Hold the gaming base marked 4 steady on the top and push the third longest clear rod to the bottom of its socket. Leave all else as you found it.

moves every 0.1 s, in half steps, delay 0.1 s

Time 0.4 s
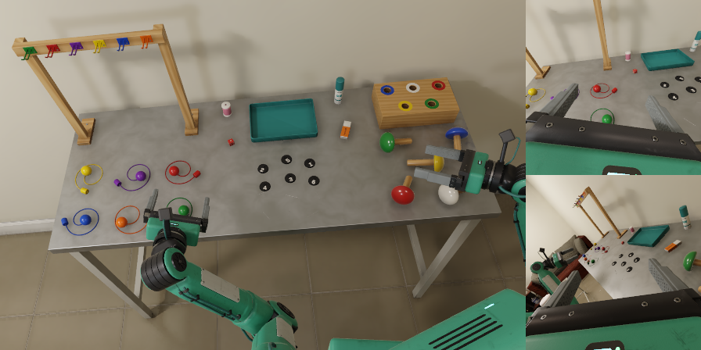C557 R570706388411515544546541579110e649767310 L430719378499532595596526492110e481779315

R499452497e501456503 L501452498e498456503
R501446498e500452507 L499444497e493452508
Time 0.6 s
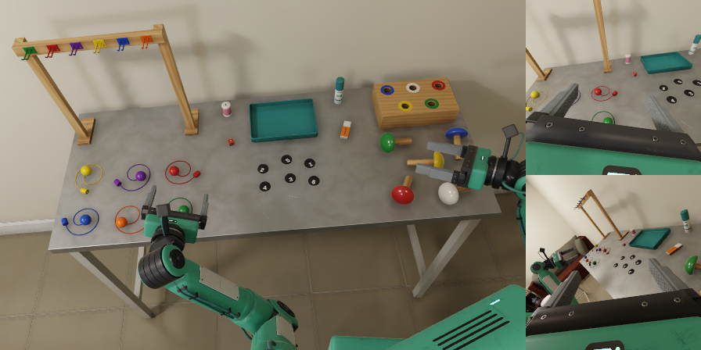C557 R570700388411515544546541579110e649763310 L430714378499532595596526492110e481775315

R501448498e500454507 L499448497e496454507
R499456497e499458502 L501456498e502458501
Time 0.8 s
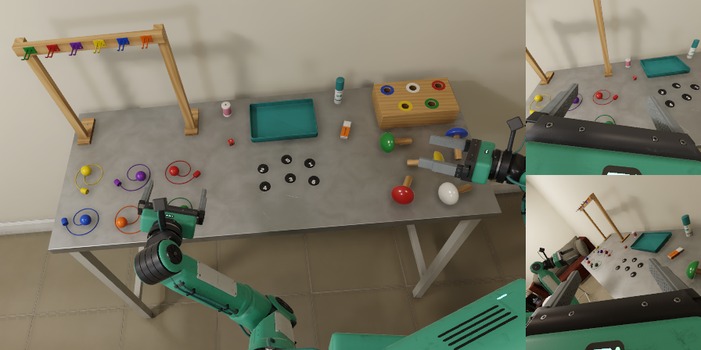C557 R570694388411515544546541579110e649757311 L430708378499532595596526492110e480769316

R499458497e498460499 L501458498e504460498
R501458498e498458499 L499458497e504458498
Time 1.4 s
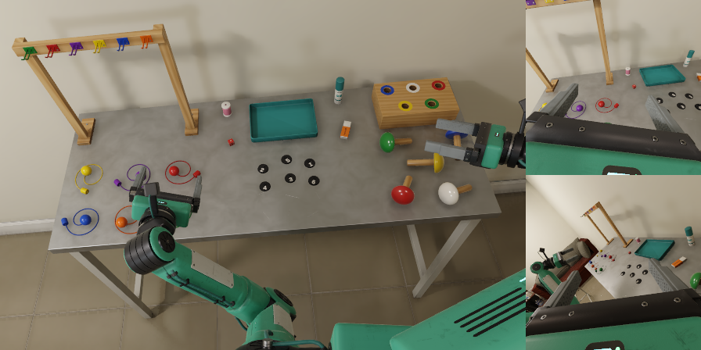C557 R570680388411515544546541579110e649743311 L430694378499532595596526492110e480755316

R499458497e498460499 L499458497e504460498
R501458498e500460500 L501458498e504460498
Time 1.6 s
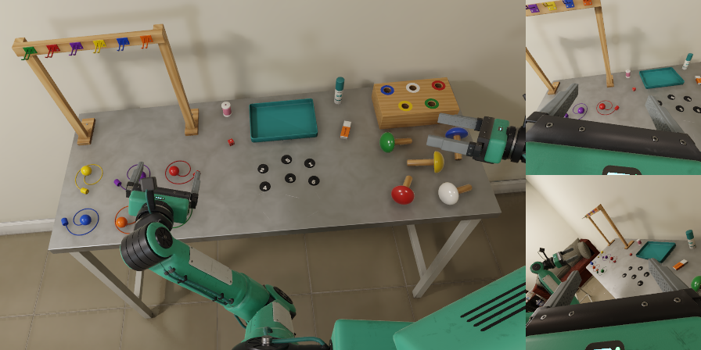C557 R570676388411515544546541579110e649739311 L430690378499532595596526492110e480751316

R501458498e500458500 L501458498e503460499
R501462498e499460497 L499462497e505460496
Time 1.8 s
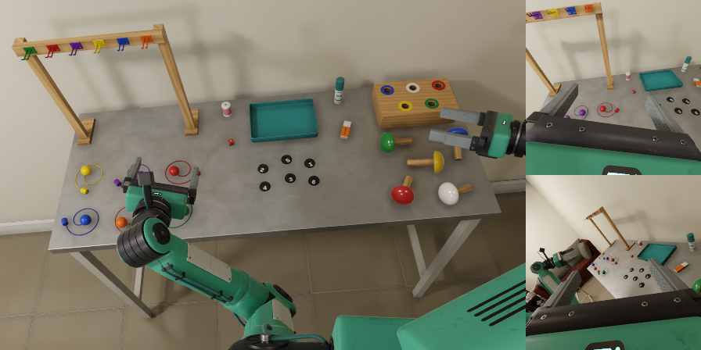C557 R570672388411515544546541579110e649735311 L430685378499532595596526492110e480746316

R499472497e498466492 L499470497e509466489
R499482497e499480495 Le507480492
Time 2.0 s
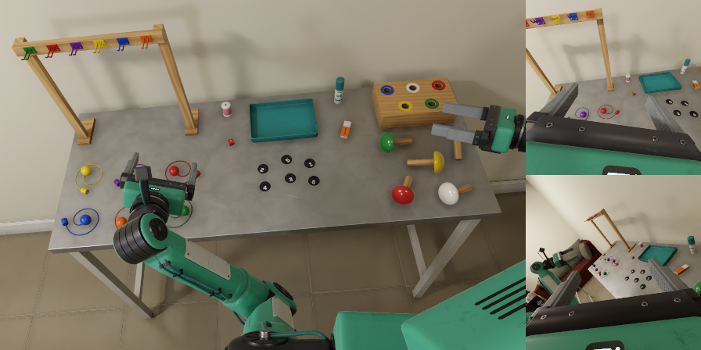C557 R570668388411515544546541579110e649730311 L430682378499532595596526492110e480742316

hold
L501498498
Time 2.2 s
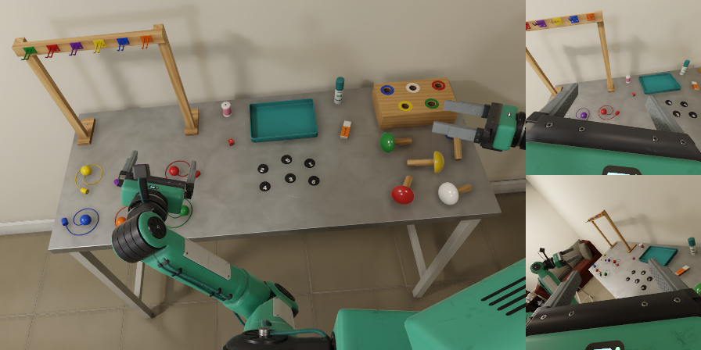C557 R570667388411515544546541579110e649728310 L430681378499532595596526492110e481740314

R501498498
hold
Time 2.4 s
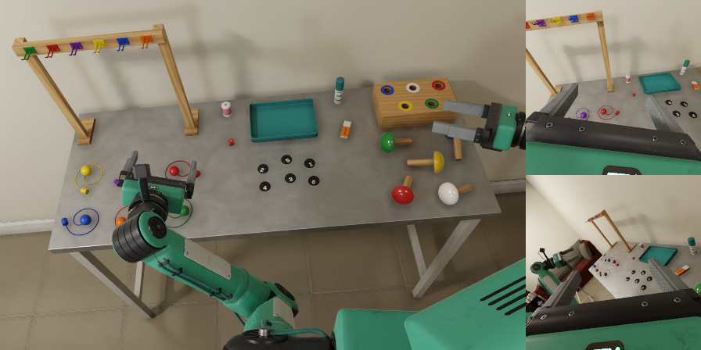C557 R570667388411515544546541579110e649728310 L430681378499532595596526492110e481740315

hold
R491498499501498498500 L508498498500502500500
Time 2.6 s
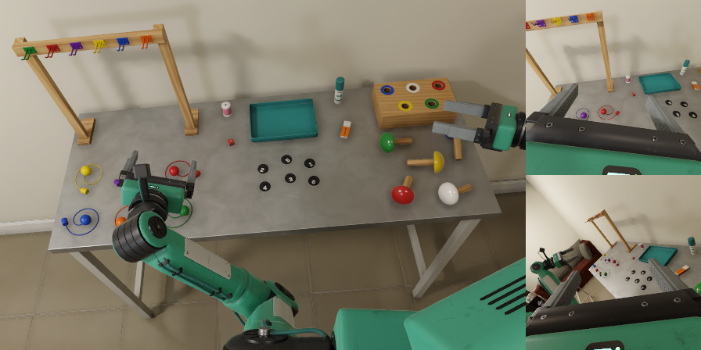C557 R570667388411515544546541579110e649728310 L430681378499532595596526492110e481740315

R479502504501498494493 L523502500496506500492
R463510511503496488500 L547510502490510501500
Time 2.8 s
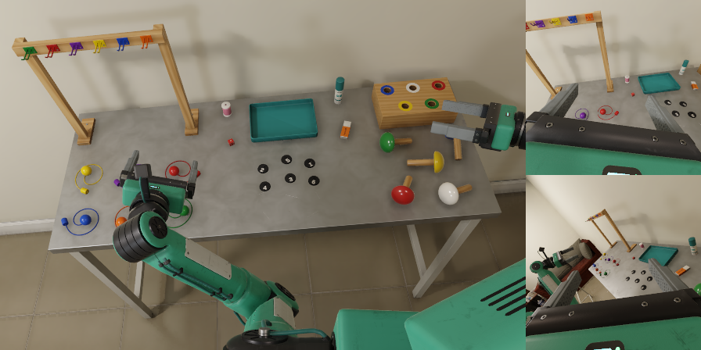C557 R569667388411515543546541579110e649728310 L431681378500532595596526492110e481740315

R447522515506492482487 L570520504487516502476
R431538519506488478500 L590538504485522503500e533514471
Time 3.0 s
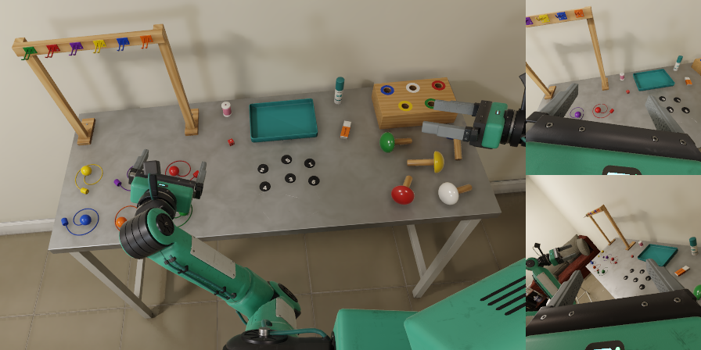C557 R564669390411520542546537581093e647726313 L437682379504536593596526486110e483740314

R422554522508486475487 L602554504482524503460e517528440
R420568522507484472500 L607568503480528502500e514532429
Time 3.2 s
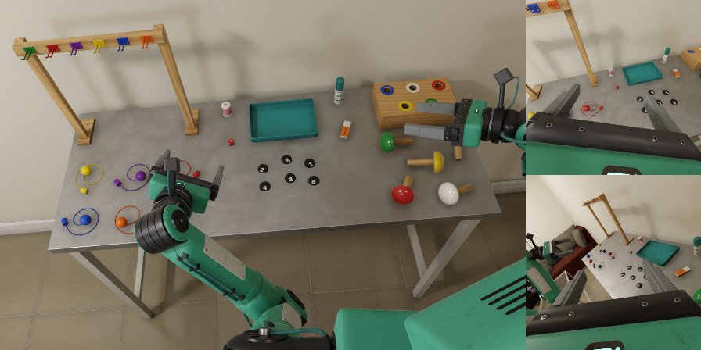C557 R558672392411525539546533583090e645725317 L445686379510540591594526479105e486741312

R422576522506484474488 L604574501481530501470e528524437
R427580522506482474500 L601580502481530501500e526520436
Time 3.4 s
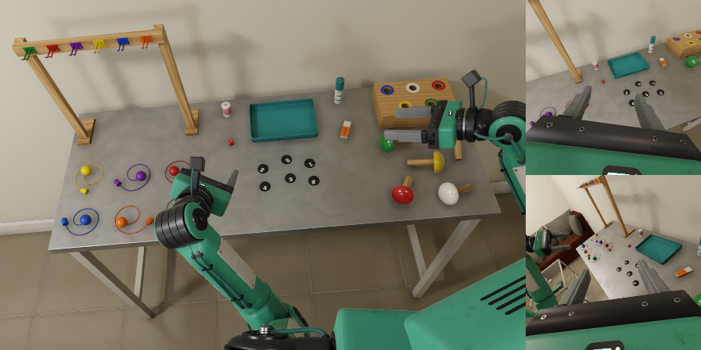C557 R550680394412533535544526586077e641723321 L456693380518547586591525468070e488745304

R431584522508482475489 L598584502481528501486e502522429
R435584520507482476500 L592586501481528501500e504518435
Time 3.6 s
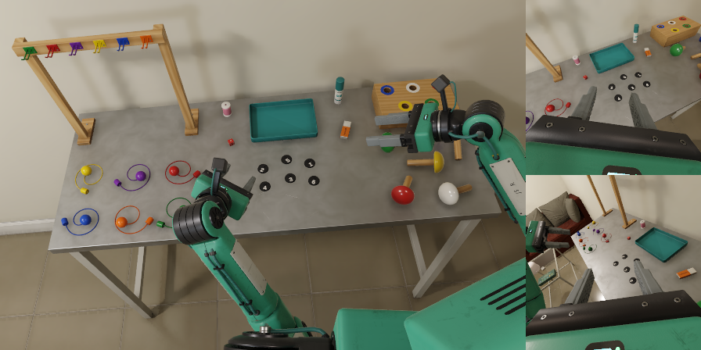C557 R541688397413540530540520590065e637722324 L467702380527553580587522456053e491747297

R436586518507482476492 L589590499482530499490e516512449
R440588516506482478500 L588592501484530500500
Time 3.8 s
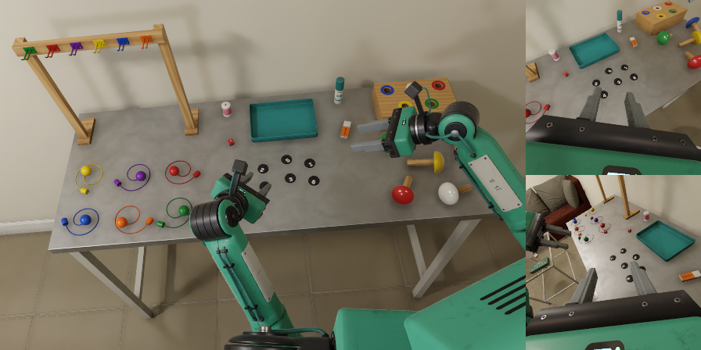C557 R532700400416549524534513593046e632721327 L480714381536560572581518444030e491749289

R443592515504480477500 L586596500484532500500
R447590515504480477500 L579594500484532500500
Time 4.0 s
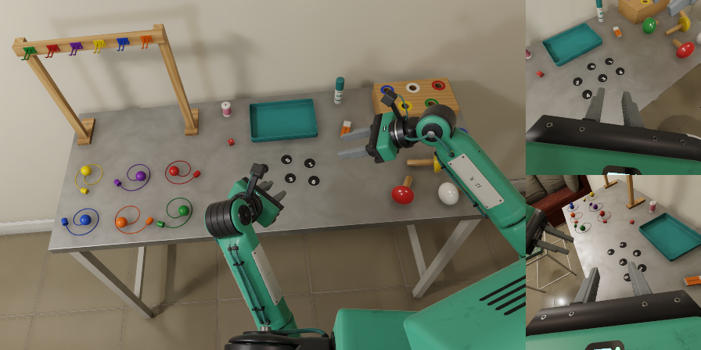C557 R525710402419555519528508596046e628720329 L489724381544564563574514434029e494750284

R448592513505478475500e446486521 L573598501483532497500
R455586509506478478500 L564592501483530497500
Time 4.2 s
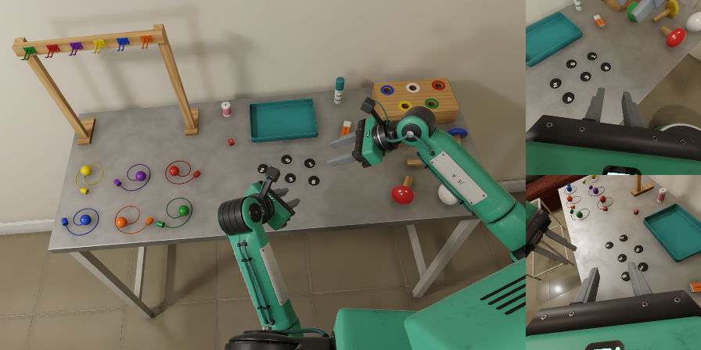C557 R521718403422560515522506597046e623718332 L495732381549567556568511427029e495751281

R467570504504482481497 L547576500488524497497
R480550502504486486497 L533554499491518499500
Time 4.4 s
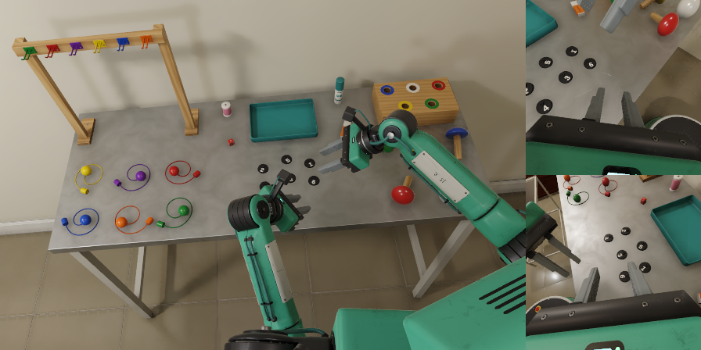C557 R515730405427568508513502599045e617717334 L504745382557570543557504418029e496751280

R490530501502490492500 L519534499494512499500
R497516498500494496500 L507516500497508498500
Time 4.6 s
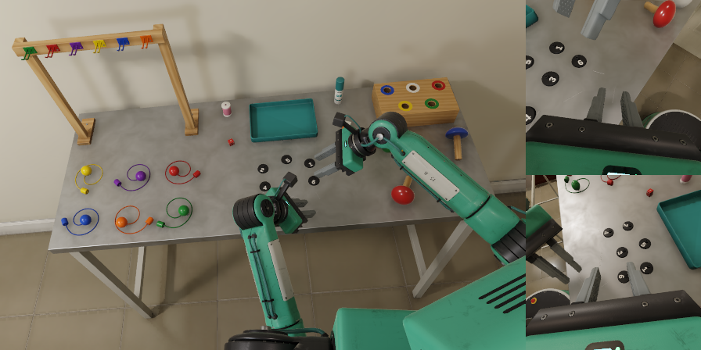C557 R513735405430571506508500600043e614715336 L507750382560571538552502415026e495751279

R499506497 L503506499
L501500498
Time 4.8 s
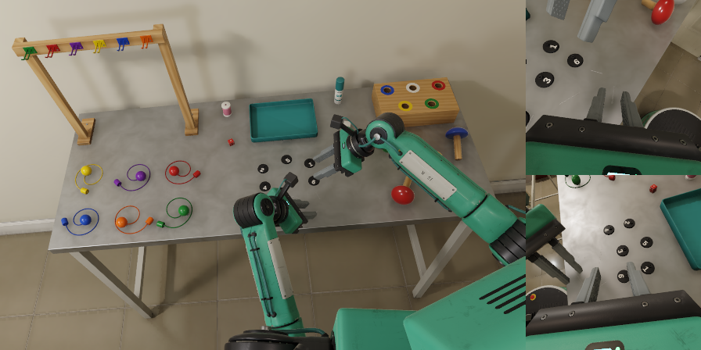C557 R512736405431572504506500600043e613715336 L508752382561570536550500413026e495751280

hold
hold
hold
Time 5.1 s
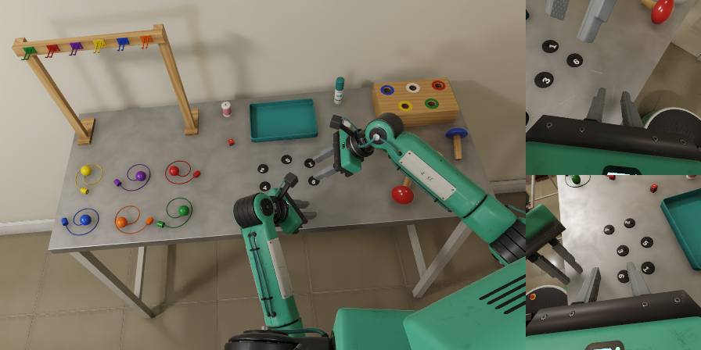C557 R512736405431572504506500600043e613715336 L508752382561570536550500413026e495751280

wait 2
R502496497 L502496497
hold
R502496497
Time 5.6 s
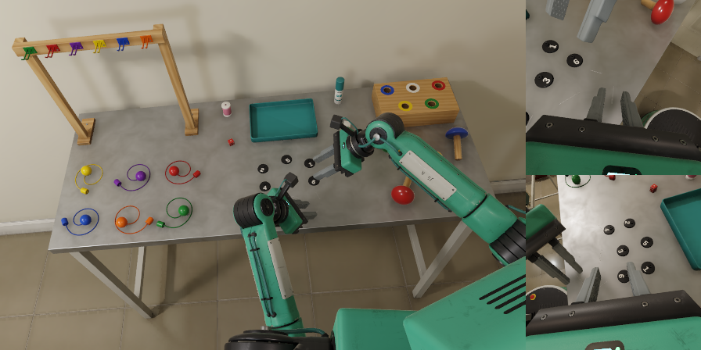C557 R513736405431572504506500600043e613715336 L508752382561570536550500413026e495751280

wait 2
L501498498500500500488
L501502498
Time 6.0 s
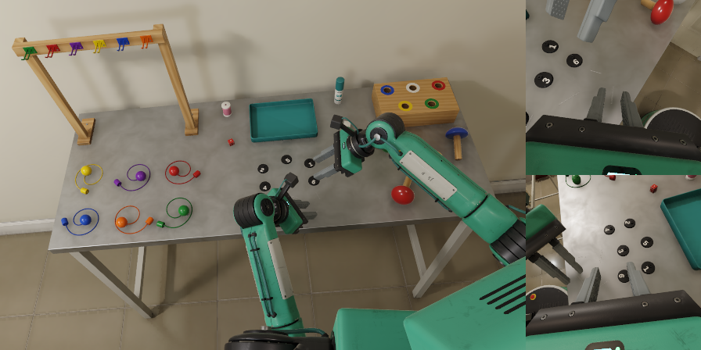C557 R513736405431572504506500600043e613715336 L508752382561570536550500413026e495751280

L503506499
L504506498499498502500
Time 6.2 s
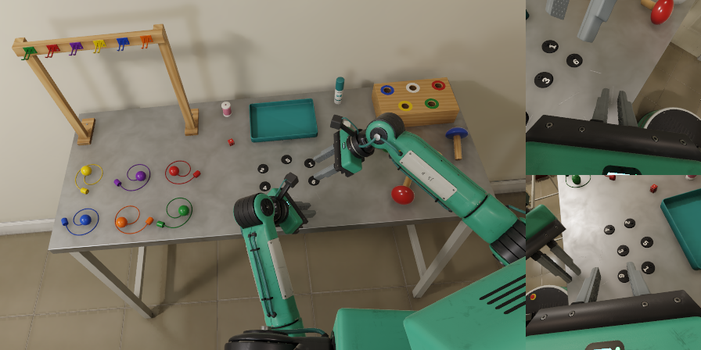C557 R513736405431572504506500600043e613715336 L508752382561570536550500413014e495751280

L504506498
L503506499500498500500
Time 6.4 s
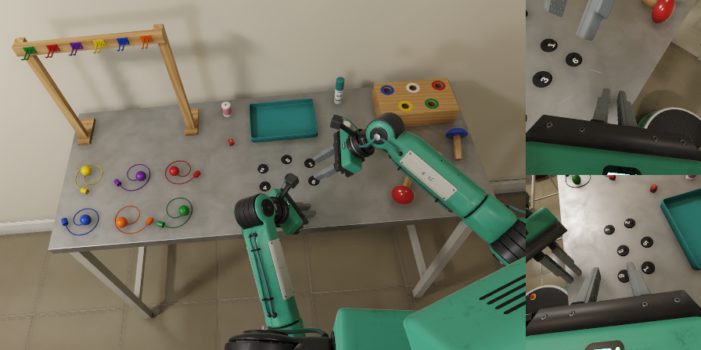C557 R513736405431572504506500600043e613715336 L508753382561571536551500414014e495751279

L503508499
L503506499500498500500
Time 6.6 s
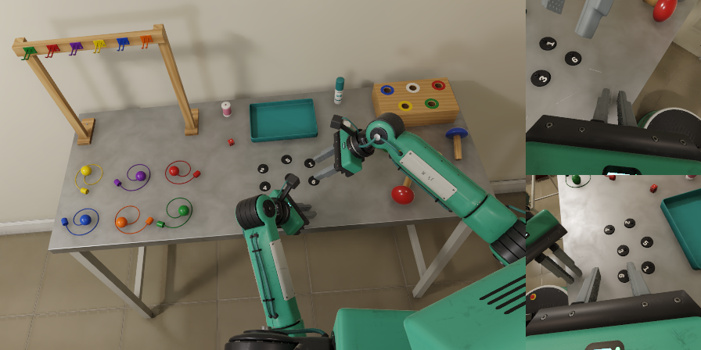C557 R513736405431572504506500600043e613715336 L508753382561571536551500414014e495751279

L504506498
L501506498
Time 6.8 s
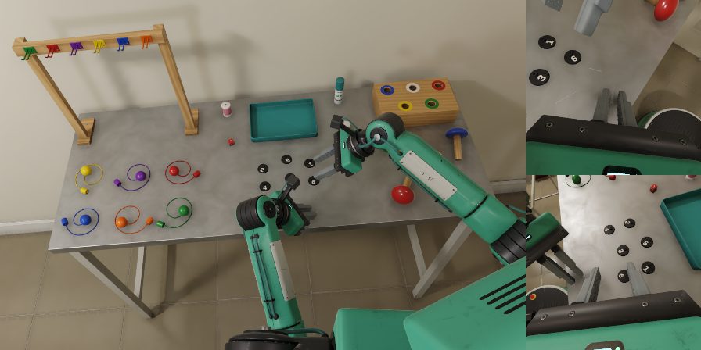C557 R513736405431572504506500600043e613715336 L509755382561571536552500414014e496751278

L501508498
L501506498
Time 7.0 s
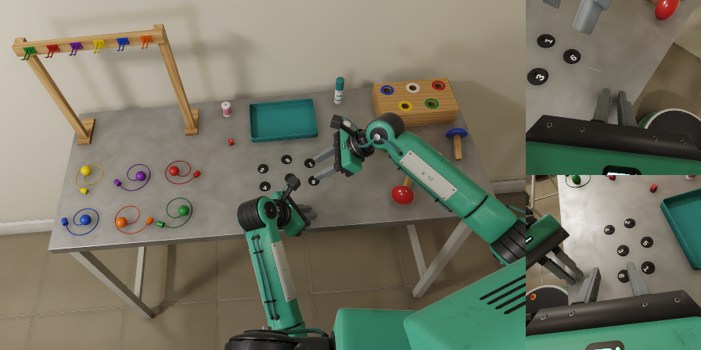C557 R513736405431572504506500600043e613715336 L509755382560571536552500415014e496751278

L501504498
L499502497
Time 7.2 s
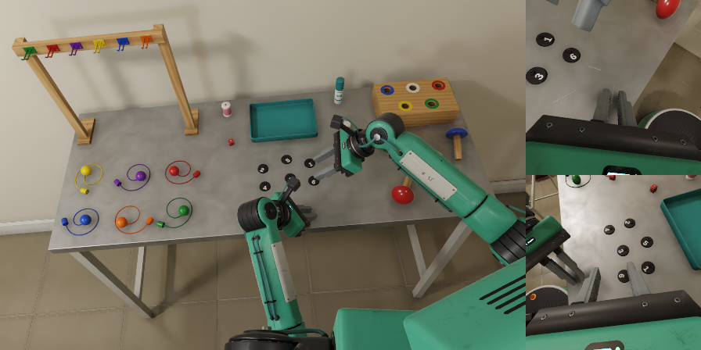C557 R513736405431572504506500600043e613715336 L509756382560571536552500415014e496751278

L499502497
L501502498
